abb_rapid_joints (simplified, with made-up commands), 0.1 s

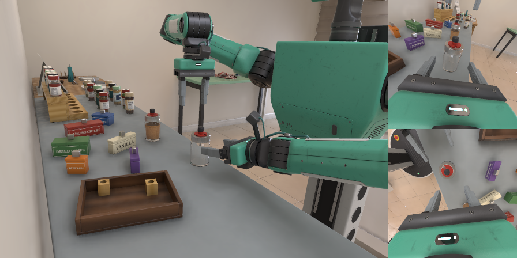R joints 123 54 -105 128 -68 88 -10, 423 -215 193, 0 1 -100, 99 -14 0, 60. L joints 88 30 -115 128 -36 -21 -67, 407 -112 78, 14 -97 -21, -99 -15 0, 84. Torso joints 594. Base. Camera 857 414 355, -55 -78 -31, -82 56 3
T_ROB_R: MoveAbsJ [123.2,53.9,-104.8,128.5,-67.6,87.7,-10.4], v10, fine, tool0;
T_ROB_R: g_MoveTo 59.5;
T_ROB_L: MoveAbsJ [88.1,29.8,-115.5,128.0,-35.7,-20.9,-67.1], v10, fine, tool0;
T_ROB_L: g_MoveTo 83.7;
Set_torso [593.9];
Set_base [0.0,0.0,0.0];

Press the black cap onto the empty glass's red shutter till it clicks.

T_ROB_R: MoveAbsJ [124.4,57.5,-104.1,127.1,-66.7,91.2,-14.5], v300, fine, tool0;
T_ROB_L: MoveAbsJ [91.2,34.0,-115.3,131.3,-34.6,-18.8,-66.6], v300, fine, tool0;
Set_base [0.0,0.1,0.0];
